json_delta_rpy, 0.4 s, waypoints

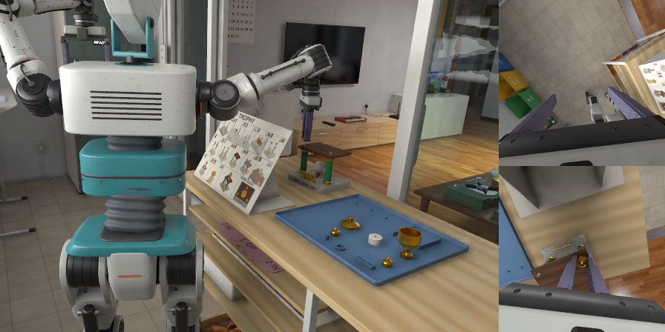R 440 -587 174, 0 0 -100, 100 0 0, 24. L 476 223 382, 0 0 -100, 0 -100 0, 128. Base. Camera -1092 -178 567, 94 -12 -32, -11 -99 5

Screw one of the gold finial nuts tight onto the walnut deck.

{"right": {"position": {"x": 0.3, "y": -0.2, "z": -3.8}, "rotation": {"roll": 0.0, "pitch": 0.1, "yaw": -0.1}, "grip": 0.13}, "left": {"position": {"x": -0.1, "y": 0.0, "z": 0.0}}}
